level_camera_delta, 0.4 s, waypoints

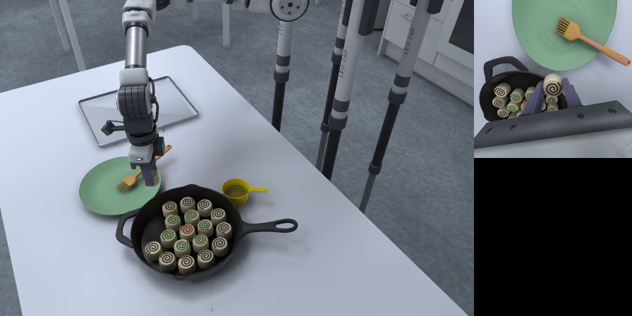R -215 732 725, 1 100 0, 2 0 100, 36. Base. Camera 1590, 0 68 73, 100 0 0

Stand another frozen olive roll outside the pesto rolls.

R514524425499489501499
